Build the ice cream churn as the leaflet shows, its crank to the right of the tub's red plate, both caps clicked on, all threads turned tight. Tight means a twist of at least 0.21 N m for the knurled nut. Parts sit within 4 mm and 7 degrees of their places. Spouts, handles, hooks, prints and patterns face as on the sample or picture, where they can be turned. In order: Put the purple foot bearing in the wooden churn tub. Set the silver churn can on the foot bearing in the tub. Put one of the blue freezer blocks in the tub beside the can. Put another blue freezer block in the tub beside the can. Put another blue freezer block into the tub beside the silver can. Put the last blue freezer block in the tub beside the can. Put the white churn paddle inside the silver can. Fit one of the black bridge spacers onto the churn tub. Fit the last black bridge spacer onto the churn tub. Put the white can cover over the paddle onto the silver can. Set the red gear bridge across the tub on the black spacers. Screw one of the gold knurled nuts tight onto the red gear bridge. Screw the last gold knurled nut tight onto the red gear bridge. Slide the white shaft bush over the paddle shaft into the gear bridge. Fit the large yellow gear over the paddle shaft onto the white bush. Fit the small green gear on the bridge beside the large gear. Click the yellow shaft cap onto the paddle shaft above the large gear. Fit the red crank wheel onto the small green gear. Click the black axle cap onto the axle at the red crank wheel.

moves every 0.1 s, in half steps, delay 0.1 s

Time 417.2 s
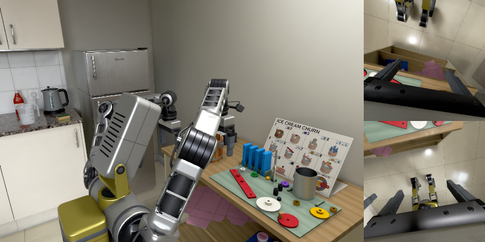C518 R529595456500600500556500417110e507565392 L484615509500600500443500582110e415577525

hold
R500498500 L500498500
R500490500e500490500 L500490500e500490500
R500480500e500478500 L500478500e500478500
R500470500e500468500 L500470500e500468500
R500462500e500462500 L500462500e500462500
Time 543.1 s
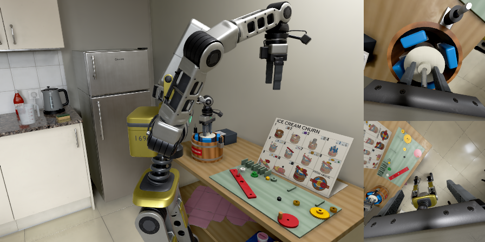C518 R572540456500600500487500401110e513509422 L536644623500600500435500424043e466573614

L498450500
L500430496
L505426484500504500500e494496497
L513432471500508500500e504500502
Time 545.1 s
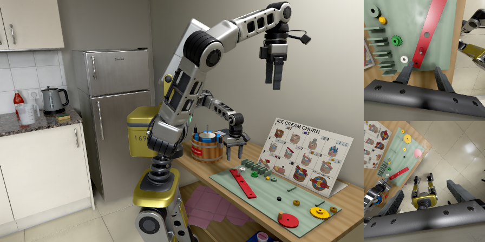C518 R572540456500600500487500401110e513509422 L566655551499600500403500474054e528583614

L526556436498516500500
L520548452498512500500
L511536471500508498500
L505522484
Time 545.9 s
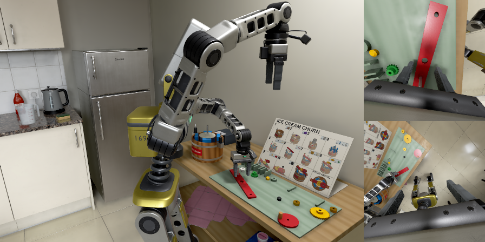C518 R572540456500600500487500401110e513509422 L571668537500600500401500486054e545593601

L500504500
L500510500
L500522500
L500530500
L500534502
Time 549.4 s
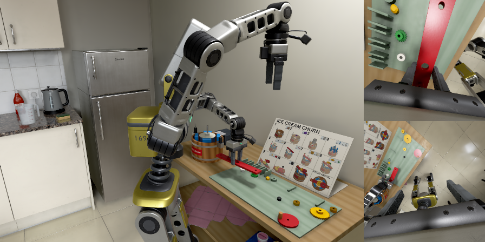C518 R572540456500600500487500401110e513509422 L566656550500600500424500435040e531586612

L489474529500464500500
L487474529500464502500
L487476529500464500500
L487476529500464500500
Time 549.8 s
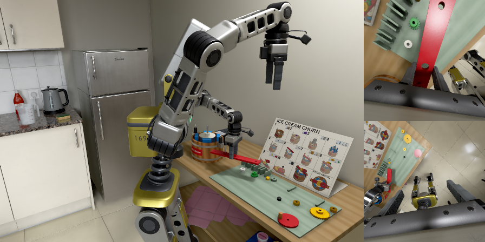C518 R572540456500600500487500401110e513509422 L563651557500600500445500417040e524583616

L487474529500464500500
L487474529500464500500
L487474529500464500500
L487474529500464500500
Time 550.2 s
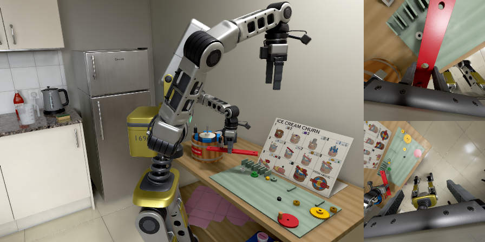C518 R572540456500600500487500401110e513509422 L561645563500600500471500404040e515579618

L487474529500464500500
L489474529500466500500
L487474529500464500500
L487474529500464500500
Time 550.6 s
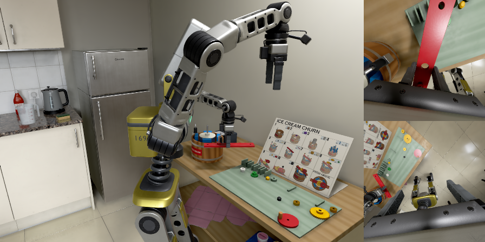C518 R572540456500600500487500401110e513509422 L558640570500600500498500400040e506575620

L487474529500464500500e464496503
L487474529500464500500
L487474529500464500500
L487474529500464502500
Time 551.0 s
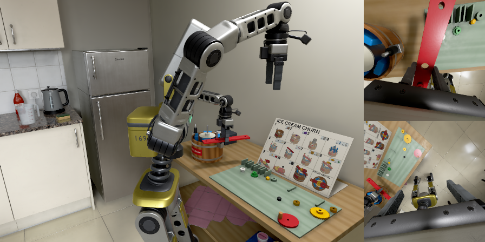C518 R572540456500600500487500401110e513509422 L555634576500600500526499404040e498574621

L489474529502464500500
L489476529502464500500
L487478529500464500500
L487482531500464500500
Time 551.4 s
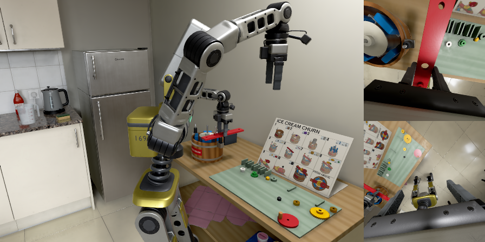C518 R572540456500600500487500401110e513509422 L552629583500600500552500415040e491572620

L487486529500464500500e472502495
L487488529500464500500
L487490529500464500500
L487492529500464500500
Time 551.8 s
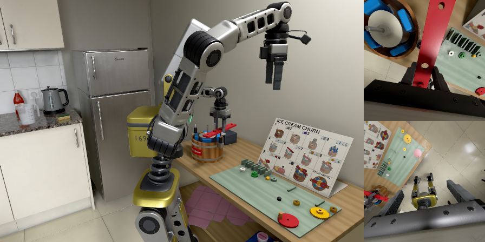C518 R572540456500600500487500401110e513509422 L550626590500600500574500433040e484572619

L487492529500466500500
L487492529502466500500
L487492529502464500500
L487492529500464500500e476502494
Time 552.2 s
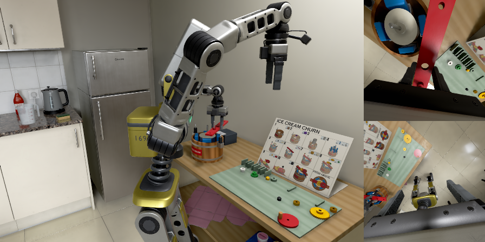C518 R572540456500600500487500401110e513509422 L547624596500600500590500456040e478570618

L487492529500464500500
L489492529500464500500
L487492529500464500500
L487492529500464500500
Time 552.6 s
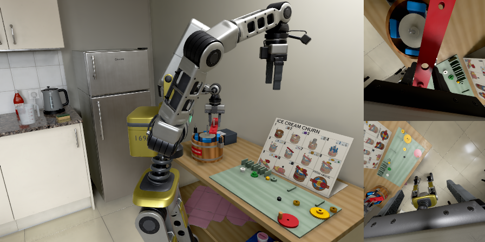C518 R572540456500600500487500401110e513509422 L544623603500600500599500483040e473570616

L487494529500464500500
L487496529500464500500e484504495
L487496529500464500500
L487496529502464500500
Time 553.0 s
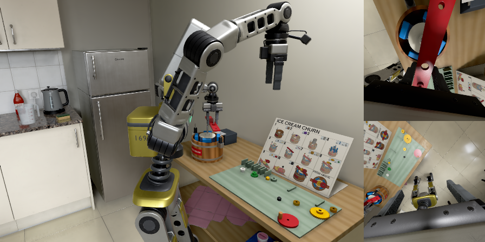C518 R572540456500600500487500401110e513509422 L541622609500600500599500511040e469569615

L487498529502464500500
L489498529500464500500
L487498529500464500500
L488500527500466500500
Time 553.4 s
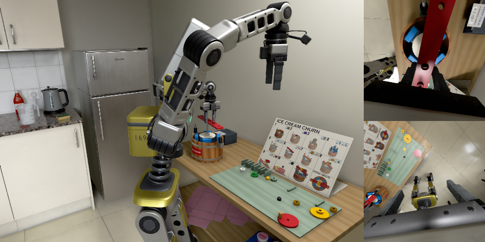C518 R572540456500600500487500401110e513509422 L539622616500600500592500539040e466568613

L490506521500472500500
L492512517500480500500
L495514512500488500500e500508500
L498512504500494500500
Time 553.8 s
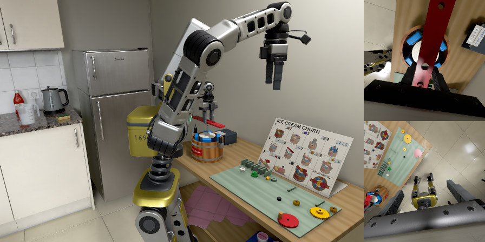C518 R572540456500600500487500401110e513509422 L536623621500600500582500558040e465568612

hold
hold
L500498500
hold
